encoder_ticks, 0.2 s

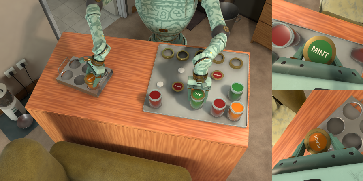R joints 122 21 -125 59 -114 82 56, 726 -294 87, 37 -34 -86, -68 -73 0, 74. L joints 92 24 -54 53 85 -104 -124, 743 279 84, 40 3 -91, 5 -100 -1, 67. Torso joints 236. Base. Camera 1493 250 1297, -51 -20 -84, -23 97 -9
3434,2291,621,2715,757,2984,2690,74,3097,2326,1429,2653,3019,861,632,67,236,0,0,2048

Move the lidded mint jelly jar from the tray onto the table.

3434,2296,623,2720,755,2979,2696,84,3084,2340,1429,2708,3028,848,661,56,237,0,0,2048
